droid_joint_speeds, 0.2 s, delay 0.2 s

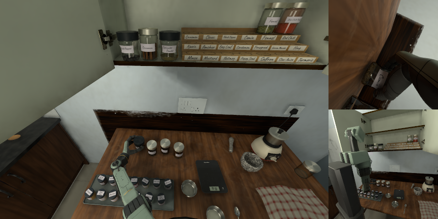R joints -61 25 48 -90 -48 21, 585 471 67, 87 -43 -24, 45 89 0, 71, tips 21 12 149, 27 100 150, 5 104 150, -16 105 145. Torso joints 671. Base. Head 24 38. Camera 110 36 904, 72 32 -62, 40 -92 0

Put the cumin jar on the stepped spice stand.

[0.03, -0.19, 0.89, 0.60, -0.09, -0.93, 0.51, -0.005, -0.005, 0.000, 0.003, 0.005, 0.000, 0.003, 0.005, 0.000, 0.000, 0.000, 0.000, 0.000, 0.000, 0.000, 0.00, 0.00, 0.00]
